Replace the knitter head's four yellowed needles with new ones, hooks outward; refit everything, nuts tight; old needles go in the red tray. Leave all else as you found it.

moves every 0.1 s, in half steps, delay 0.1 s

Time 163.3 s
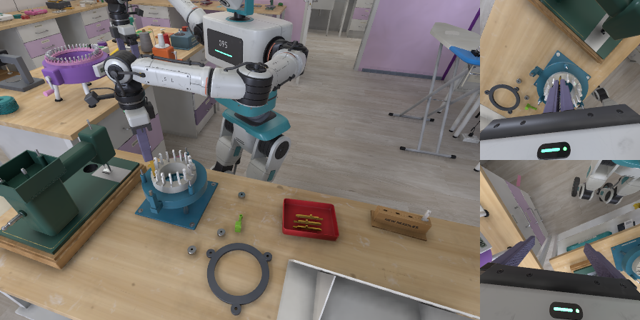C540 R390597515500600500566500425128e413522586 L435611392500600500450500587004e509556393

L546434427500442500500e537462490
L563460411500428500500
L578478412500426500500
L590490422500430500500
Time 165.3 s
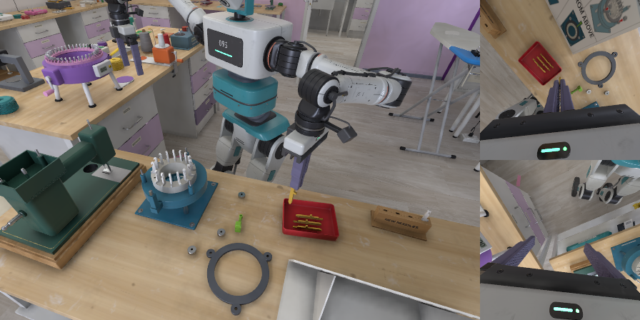C540 R390597515500600500566500425128e413522586 L545619367499600500442499419004e606570413

L597548554502454500500
L593550554502456500500e551518600
L586554550502458500500e541522598
L560558535500470500500e526514574
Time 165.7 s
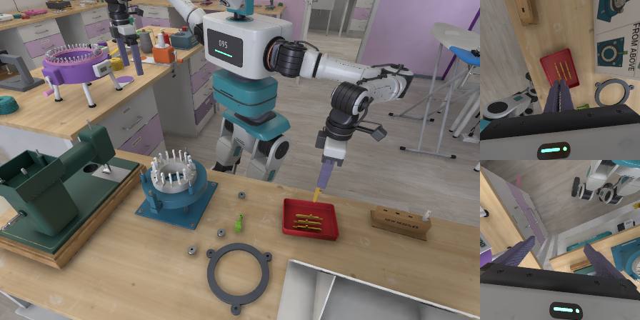C540 R390597515500600500566500425128e413523586 L564629377500600500469500405004e616572430

L533560520500484500500e510508541
L514548507
L504530501
L500514500500500498500
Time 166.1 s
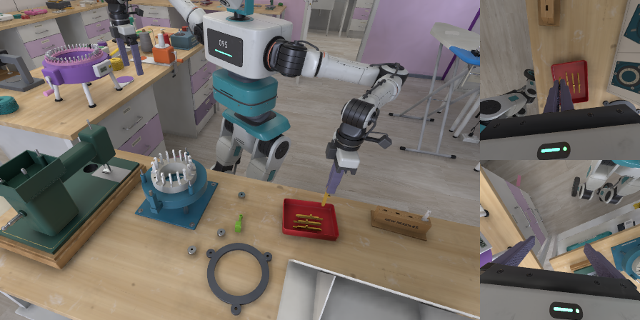C540 R390597515500600500566500425128e413522586 L573641382499600500484500401004e620575441

hold
hold
hold
L502510500500500502509
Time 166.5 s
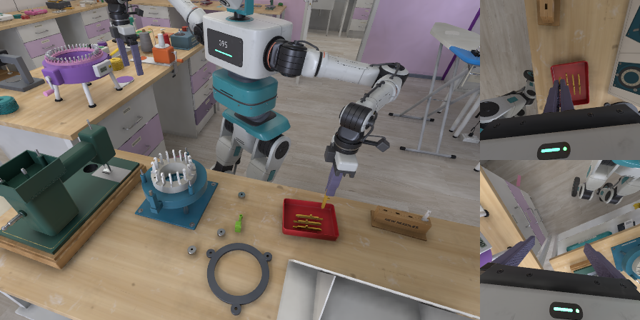C540 R390597515500600500566500425128e413522586 L573643382500600500484500401004e620574441

L502522500
L502534502500500500500
L496540501
L480532502
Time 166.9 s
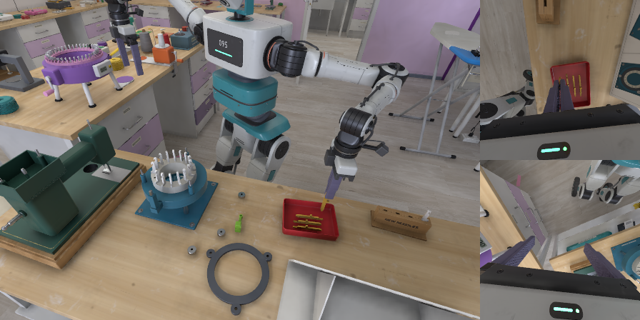C540 R390597515500600500566500425128e413522586 L573649382500600500484500401004e620574440

L462520506e494504479
L455522507500500500509e490508471
L455528507e490508471
L460532506
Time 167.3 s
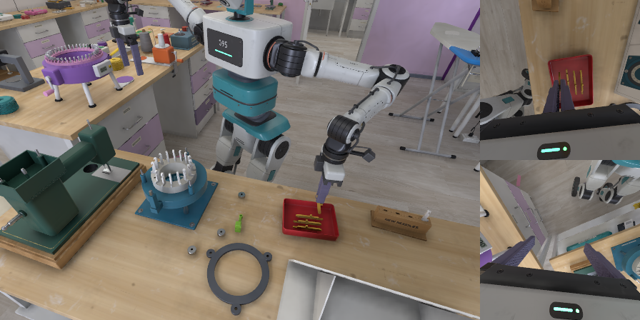C540 R390597515500600500566500425128e413522586 L565654384500600500484500401005e618575434

L464536505
L471540506
L476540505
L484534503
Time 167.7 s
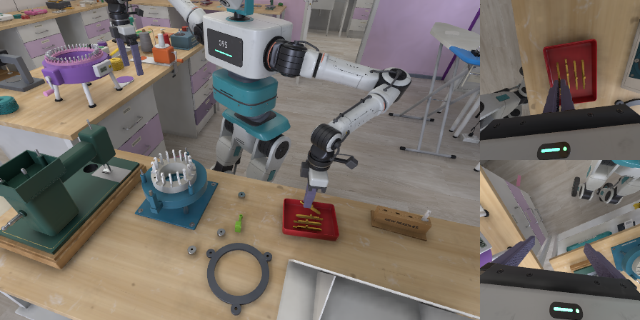C540 R390597515500600500566500425128e413522586 L558662385500600500484500401005e615575428

L490526502500500500511
L496514501
hold
hold
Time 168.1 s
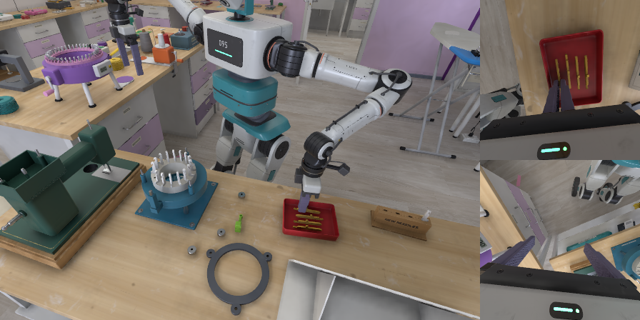C540 R390597515500600500566500425128e413522586 L556667385500600500484500401005e614574425

hold
hold
hold
hold
L498490500
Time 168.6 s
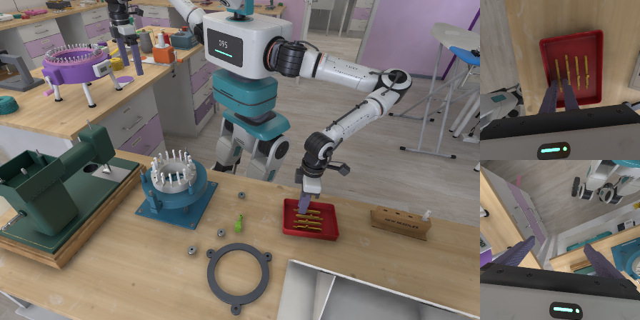C540 R390597515500600500566500425128e413522586 L556666385500600500484500401016e614574425

L500476500
L502456500500498500500e510508520
L507442496500492500500
L539442482500468500500
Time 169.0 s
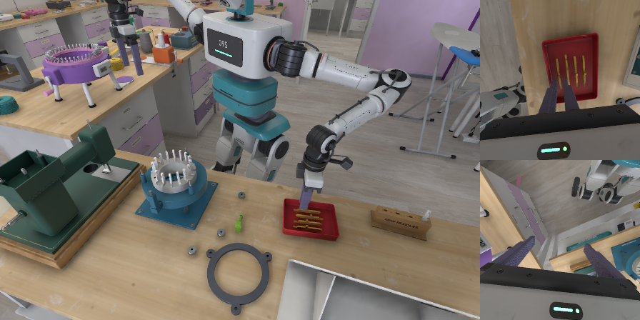C540 R390597515500600500566500425128e413522586 L556659385500600500485500401016e615575428

L573450469500440500500e518508545
L596462460500420500500e516516548
L606472458502412500500e512512538
L608476459502410500500e508506527
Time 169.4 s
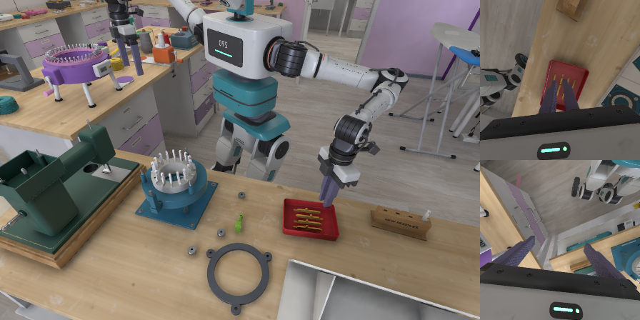C540 R390597515500600500566500425128e413522586 L576648377499600500541500409016e619578438

L609476463500408498500e507502523
L610476469500406498500e503504516
L611476475500406498500e502502510
L608478480500406498500e501500506
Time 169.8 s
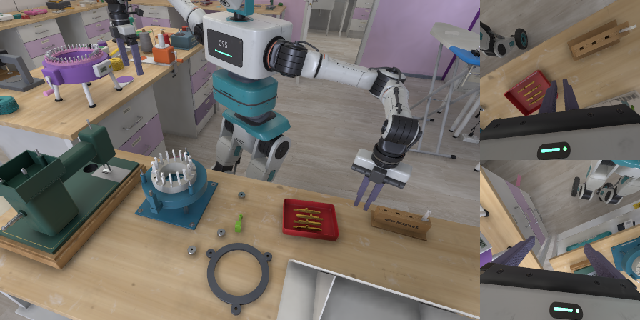C540 R390597515500600500566500425128e413522586 L600643370499600500591501459016e620578442

L605476482500406498500e500498502
L601474485500406498500e500496498
L596476490502406498500
L591476494502406498500
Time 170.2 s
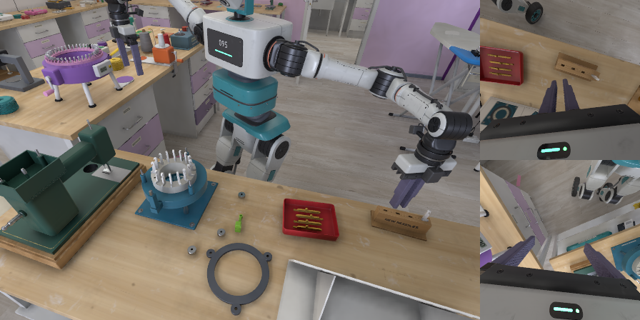C540 R390597515500600500566500425128e413522586 L622637367499600500595501530016e620578441

L589476498500406498500
L586478501499408496500
L578484502499412496500
L557510500500432498500
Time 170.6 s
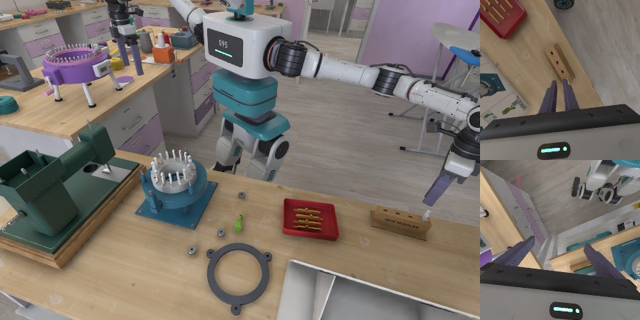C540 R390597515500600500566500425128e413522586 L639633367499600500560500580016e619575439

L537534501500456498500
L518536500500478498500
L504526499
L500514500
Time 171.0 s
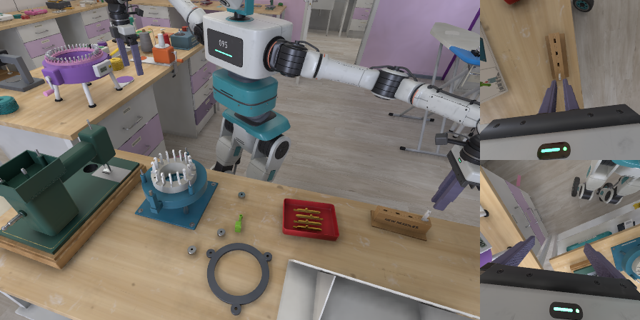C540 R390597515500600500566500425128e413522586 L646639367500600500533500594016e619577437

L500504500
hold
hold
L500510500
L500520500
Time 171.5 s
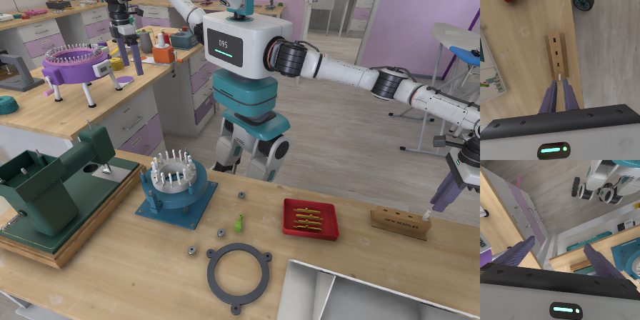C540 R390597515500600500566500425128e413522586 L646640367500600500534500594016e618577437

L502528500
L502532500e496520499
L500530500
L500524500
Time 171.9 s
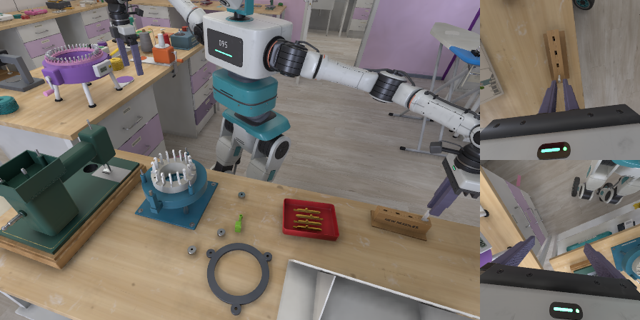C540 R390597515500600500566500425128e413522586 L646647367500600500534500594016e618581437

L500512500
hold
hold
L500500500500502500484
hold
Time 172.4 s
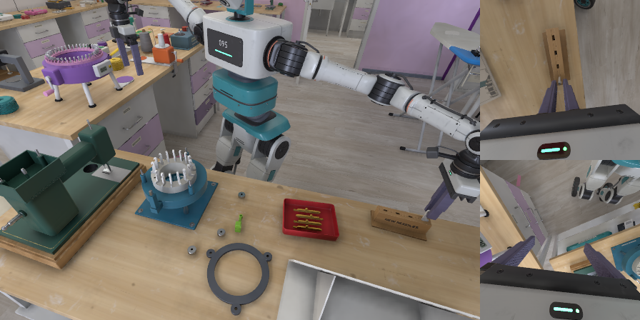C540 R390597515500600500566500425128e413522586 L646649367500600500534500594016e618581437

L500500500500500500500
hold
hold
hold
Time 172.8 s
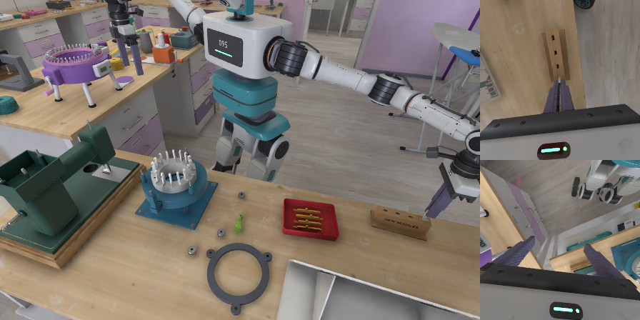C540 R390597515500600500566500425128e413522586 L646649367500600500535500594004e618581437

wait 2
L500490500
L500474500
L500452500
L498432498
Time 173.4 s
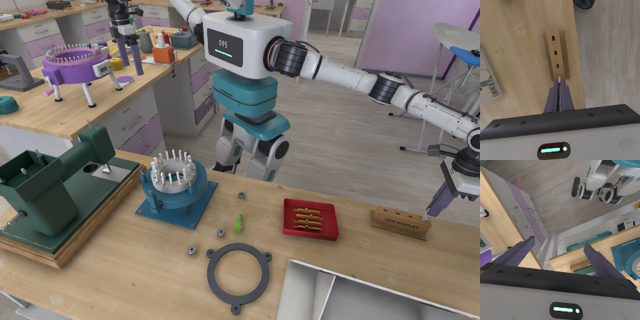C540 R390597515500600500566500425128e413522586 L646645367500600500535500594004e618579437

L493412495500502500500
L481400490500508500500
L451416471502522500500
L420440451502536500500e489462466
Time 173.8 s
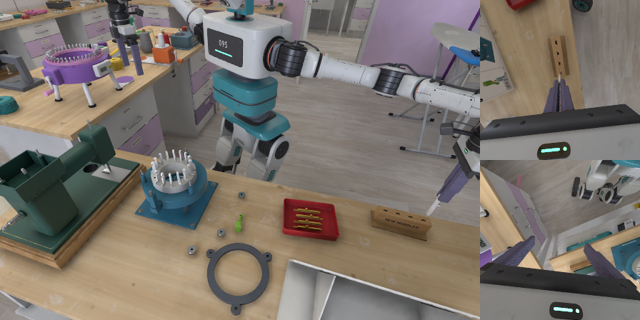C540 R390597515500600500566500425128e413522586 L643625365500600499539501592004e618571434

L404460442502542500500
L398472441500542500500
Re500502500 L395474444500542502500e479482455
L394476450500540502500e475482456
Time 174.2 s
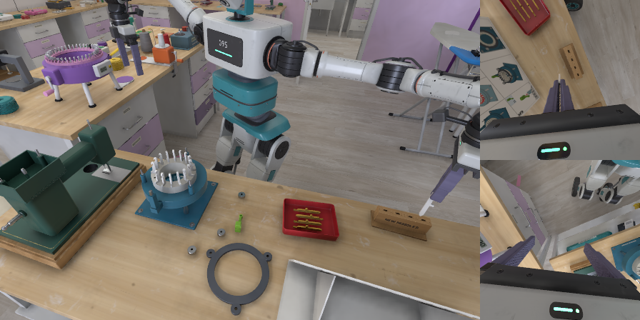C540 R390597515500600500566500425128e413522586 L625617354501600500563500578004e615567427

L391478455500538500500e472490455
L388478460500534500500e468496452
L386480464500532502500e466502452
L387482466500530502500
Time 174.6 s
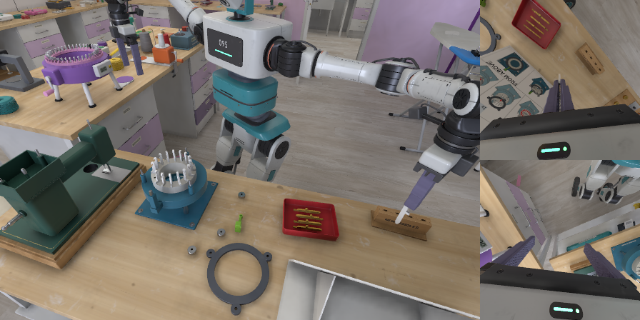C540 R390597515500600500566500425128e413522586 L597612343501600500584499554004e607565413

L385482469500530500500
L384484473500528500500
L383484477498528502500
L384484481500528502500
